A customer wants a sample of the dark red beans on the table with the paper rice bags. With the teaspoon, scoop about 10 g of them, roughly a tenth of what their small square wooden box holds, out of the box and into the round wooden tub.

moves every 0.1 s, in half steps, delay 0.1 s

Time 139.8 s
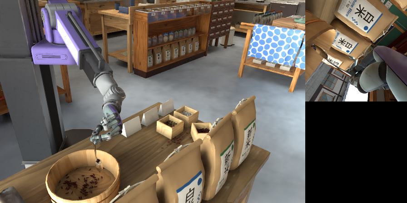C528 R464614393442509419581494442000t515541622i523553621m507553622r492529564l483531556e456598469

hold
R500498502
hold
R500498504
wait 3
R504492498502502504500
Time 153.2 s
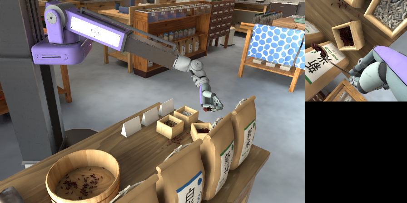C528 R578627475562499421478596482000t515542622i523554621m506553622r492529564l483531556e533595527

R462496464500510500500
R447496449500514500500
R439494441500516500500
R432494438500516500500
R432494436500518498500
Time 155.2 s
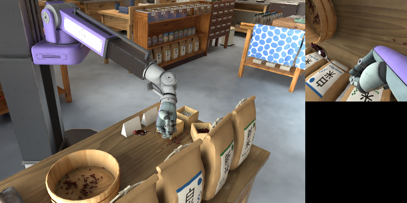C528 R519624419516499401474596495000t515541622i523553621m506553622r492529564l483531556e501592482

R432496436500518500500
R430494436500518498500
R432494436500516500500
R432494436500516500500
R432496436500518500500
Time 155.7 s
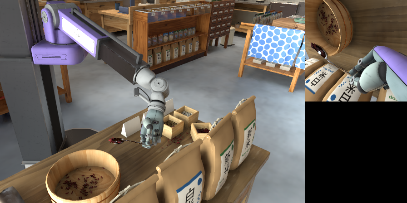C528 R501624401501499400474597499000t515541622i523553621m506553622r492529564l483531556e493591467

R434494435500518498500
R432494436500518498500
R432494436500516498500
R434496437498516498500
R447496447497516488500
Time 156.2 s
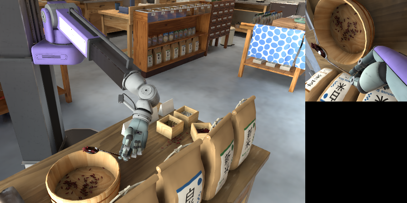C528 R484623385486500401475597503000t515541622i523553621m506553622r492529564l483531556e485591451

R460498460497516474500
R477498477494512464500
R489498489494510460500
R498496496494508460500
R498496498494508460500
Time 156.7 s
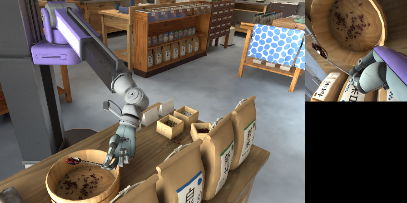C528 R475623376475501403496600502000t515541622i523553621m506553622r492529564l483531556e478589443

R494496500492510460500
R492494500490510462500
R490492503488512463500
R488492503488512463500
R488492503490512462500
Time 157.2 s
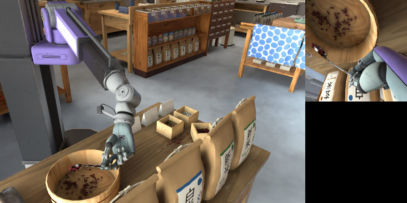C528 R473622375467503406528596493000t515541622i523553621m506553622r492529564l483531556e471587443

R486492503490512462500
R486490505488514463500
R484488509486514463500
R483486513484514465500
R481486517484514465500
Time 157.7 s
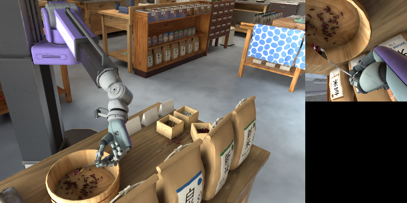C528 R470620376458506410556581480000t515541622i523553621m506553622r492529564l483531556e465586446

R479486519482514465500
R479484519482514465500
R479484519482514467500
R481486519482512467500
R479488523480512465500
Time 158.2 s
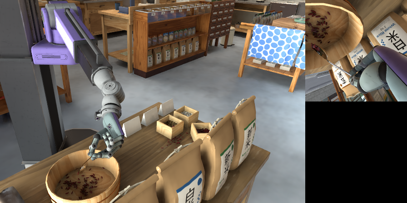C528 R465617380449508414573557462000t515541622i523553621m506553622r492529564l483531556e459588453

R479490527478510465500
R480492529478510465500
R480494531476508467500
R480496531476508467500
R480496531476508467500
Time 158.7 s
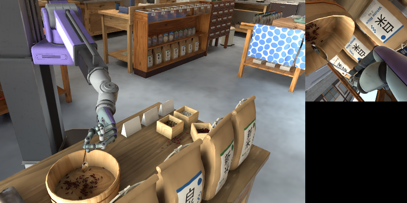C528 R460615387445509417581527448000t515541622i523553621m506553622r492529564l483531556e453592462

R483496527480508469500
R485496525483506475500
R489496519487504483500
R493498512491502488500
R496498504496502494500
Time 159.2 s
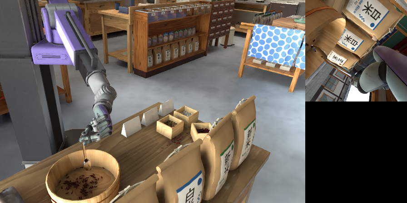C528 R456614393442509419582499442000t515541622i523553621m506553622r492529564l483531556e449597469

hold
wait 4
R500500502
hold
R502500504
hold
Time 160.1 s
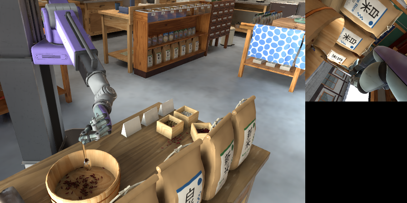C528 R455615394442509419581496441000t515541622i523553621m506553622r492529564l483531556e449598470

hold
hold
R504490498502500502500
R508478494506500506500
R517460489513500515500
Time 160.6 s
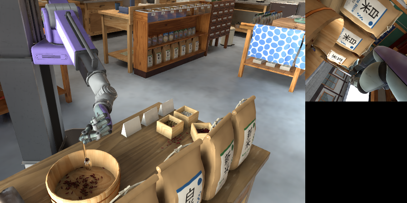C528 R455614394442509419581497441000t515541622i523553621m506553622r492529564l483531556e449597470

R523448489517498523500
R524452493518490527500
R518464497518482527500
R510476499515476525500
R506486502513470523500
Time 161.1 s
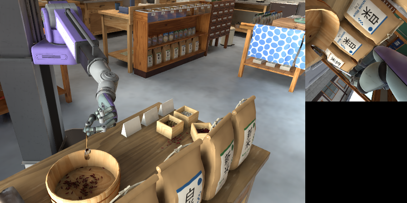C528 R461604391446509416583521449000t515541622i523553621m506553622r492529564l483531556e452584467

R504492504513468523500
R502494504513468523500
R502494504513468521500
R502494504511468519500
R502494504511468519500
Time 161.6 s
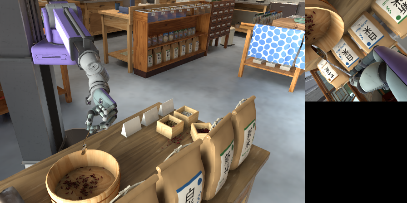C528 R462603392468511406587542475000t515541622i523553621m506553622r492529564l483531556e445577467

R502494502511470519500
R504494502511470521500
R506494504511468521500
R506494504513466521500
R506492504513466521500
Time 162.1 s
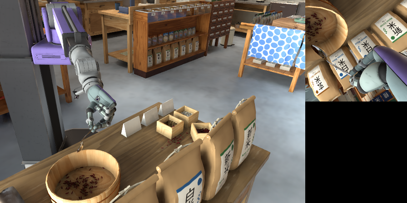C528 R464602392487515402583556498000t515541622i523553621m506553622r492529564l483531556e438571463

R504494502513466521500
R504494502511466521500
R504494502513466521500
R504494502513468521500
R504492502511470521500
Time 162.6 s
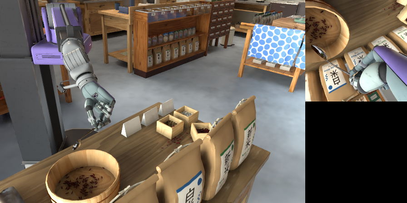C528 R466601393514526405566569529000t515541622i523553621m506553622r492529564l483531556e434564456

R504494500511472519500
R502494500509476516500
R502496500507484512500
hold
R502498502502498502500
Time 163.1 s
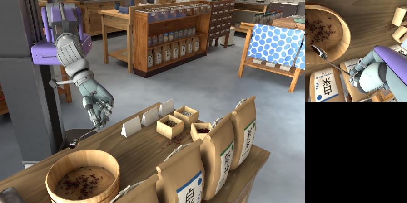C528 R467600393527536411550574545000t515541622i523553621m506553622r492529564l483531556e433558449

hold
R500498500
Rm499491495
R500498502
R502500504502504500500
R506504506504510500500
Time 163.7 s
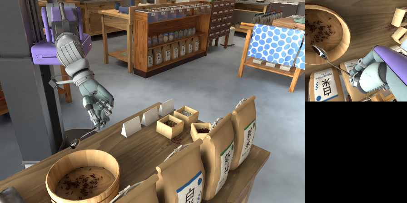C528 R467600393528537411549574546000t515541622i523553621m506553622r492529564l483531556e434558448

R511506509508520498500
R513510513510530497500
R515512515512536497500
R519514515514538497500m499492496
R519514515516538497500
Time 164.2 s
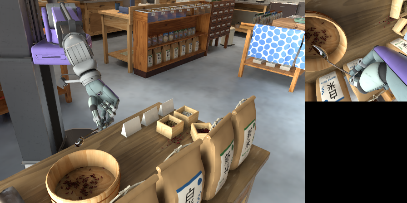C528 R469603395512542410558570541000t515541622i523553621m506553622r492529564l483531556e440558451

R519514515516538497500
R517512515516538497500m500493497
R517512515514538497500
R517514515514538495500
R517514515514538495500
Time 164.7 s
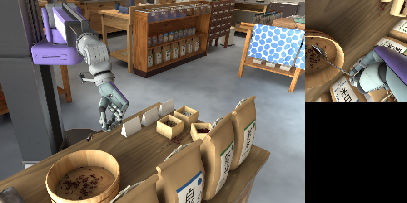C528 R472607398485554417571564529000t514541622i523553621m505553622r492529564l483531556e450559452

R517514513516538497500
R517514513516538497500
R517514511516538497500
R517514513516538495500
R515514511516538497500
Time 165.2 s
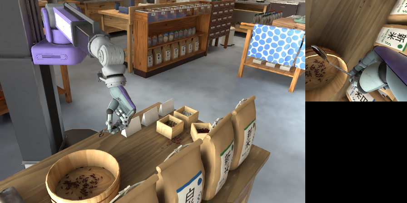C528 R475611402465563431579560514000t514541622i523553621m505553622r492529564l483531556e460559451

R515514511514538497500
R515514511514538497500
R517514513516538495500
R515514511516538495500
R515514511516538497500
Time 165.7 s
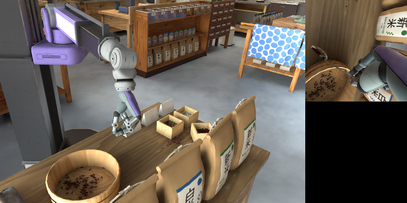C528 R479615405447572456582556493000t514541622i523553621m505553622r492529564l483531556e469560447

R513514509514538497500
R513514511514538497500
R513514511516538495500
R513516511516538495500
R513516509516538497500
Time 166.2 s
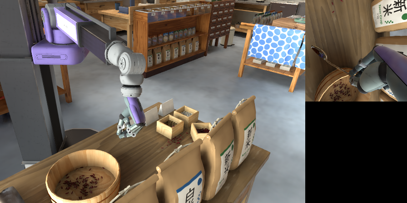C528 R482619409439578485578556474000t514541622i523553621m505553622r492529564l483531556e475562441

R513516509516538497500
R513514509516538497500
R511514511514538495500
R511514511514538495500t501515494m500492496
R511516511516538495500
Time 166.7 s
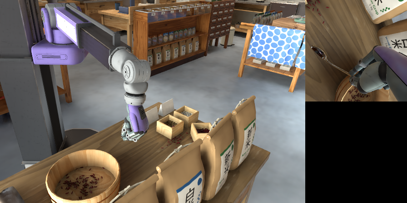C528 R485624412441580515569559457000t514541622i523553621m505553622r492529564l483531556e479565434

R511516509516538497500
R509516510516538497500
R509516512514538497500
R509516512514538495500
R509516512516538497500
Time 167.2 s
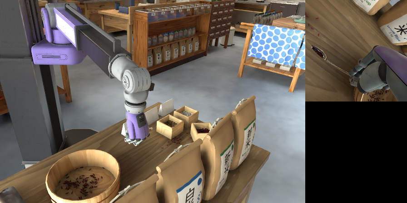C528 R488628416453578542555563445000t514541622i523553621m506553622r492529564l483531556e480569428

R509518512516538497500
R509520512516538497500
R507528512514536495500
R505544510510528497500
R502556506506516498500
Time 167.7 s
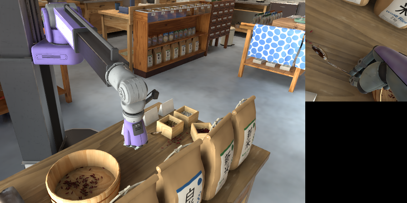C528 R491633419472572564538569439000t514541622i523553621m506553622r492529564l483531556e478575424

R502560504
R500556502500502498500
R500546502
R498540500
R498528500
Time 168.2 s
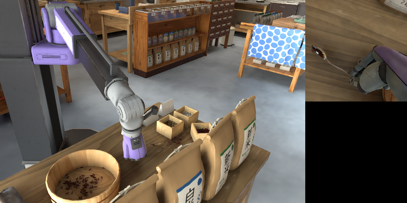C528 R491646420478570568534571438000t514541622i523553621m506553622r492529564l483531556e477587423

R498522502
R500512502
R500506502
hold
hold
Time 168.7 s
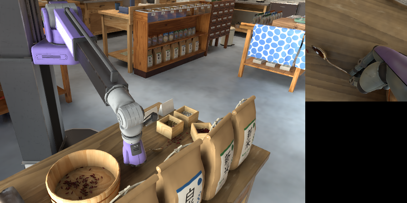C528 R491652420478570568534571438000t514541622i523553621m506553622r492529564l483531556e477592423

hold
R498496500t501511496i499496499m500495498
R498494500498502502500t500503499i500499499m500499499
Rt500499500i500501500m500501500r500500499l499500500
Rr501500500l501500500
R500496502t500499499i500501500m500501500r500500501l501500500
